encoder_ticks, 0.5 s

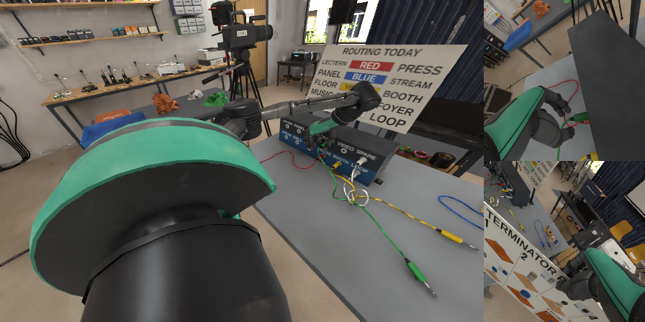R joints 137 45 -123 54 -42 80 141, 583 -330 372, -6 0 -100, 71 70 -5, 0, tips 16 40 125, 22 53 126, 5 51 123, -12 48 121, -27 49 108. L joints 79 60 -70 81 58 -116 136, 501 460 108, 9 -8 -99, 52 -85 11, 26, tips 15 -27 125, 25 -67 126, 6 -68 125, -10 -40 63, -22 -39 58. Torso joints 274. Base. Head 69 37. Camera 74 81 479, 23 74 -63, 93 -36 -9
3607,2555,648,2659,1566,2960,3657,0,16,40,125,22,53,126,5,51,123,-12,48,121,-27,49,108,2945,2728,1251,2968,2713,732,3592,26,15,-27,125,25,-67,126,6,-68,125,-10,-40,63,-22,-39,58,274,0,0,2048,2833,2473

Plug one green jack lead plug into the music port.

3609,2556,648,2661,1566,2960,3659,0,15,72,109,19,30,114,5,43,118,-11,43,118,-27,49,108,2943,2731,1252,2973,2714,731,3593,30,15,-24,124,24,-70,126,7,-69,126,-10,-40,66,-21,-39,59,274,0,0,2048,2832,2473
